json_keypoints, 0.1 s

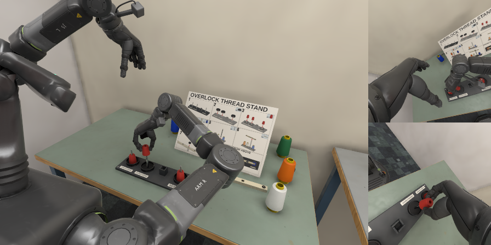R 530 -15 859, 1 0 -100, -26 96 -1, 21, tips 15 29 124, 23 65 126, 6 63 125, -10 43 56, -22 42 51. L 517 -5 1180, 0 0 -100, -100 0 0, 96, tips 15 12 123, 21 -106 124, 4 -106 125, -13 -107 122, -28 -104 102. Base. Camera -48 -371 1333, 84 28 -47, 32 -95 1
{"right": {"points": [529.7, -14.2, 978.9, 535.6, -34.2, 859.0, 525.0, 5.0, 858.8], "thumb": [15.3, 28.6, 124.4], "index": [23.2, 65.0, 125.6], "middle": [6.2, 63.4, 125.4], "ring": [-10.2, 42.8, 55.7], "little": [-21.8, 42.0, 51.0]}, "left": {"points": [517.3, -5.6, 1300.1, 459.0, -5.5, 1180.2, 575.0, -5.4, 1180.0], "thumb": [15.1, 12.0, 123.1], "index": [21.1, -105.7, 124.2], "middle": [4.0, -106.2, 125.3], "ring": [-12.5, -106.9, 121.5], "little": [-28.1, -104.4, 102.2]}, "base": [0.0, 0.0, 0.000]}

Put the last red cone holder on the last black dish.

{"right": {"points": [530.0, -15.1, 961.7, 533.9, -28.2, 841.8, 527.1, -3.1, 841.6], "thumb": [17.9, 50.6, 117.4], "index": [21.6, 52.8, 121.7], "middle": [5.8, 53.5, 121.5], "ring": [-10.3, 43.0, 55.3], "little": [-21.1, 41.1, 51.8]}, "left": {"points": [517.4, -5.6, 1300.0, 459.2, -5.6, 1180.1, 575.2, -5.5, 1179.9]}}
